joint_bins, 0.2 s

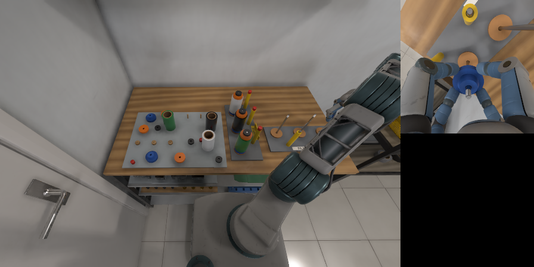R joints 43 4 36 69 -1 75 -46, 506 -452 126, 0 0 -100, 100 0 0, 50, tips 0 -32 157, 35 0 157, 0 37 157, -34 0 157. Torso joints 545. Base. Head 2 55. Camera 12 165 686, 57 2 -82, 3 -100 0

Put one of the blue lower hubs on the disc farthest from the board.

127 129 134 140 128 110 127 56 128 128 128 128 128 128 128 128 128 128 128 128 128 128 128 128 128 128
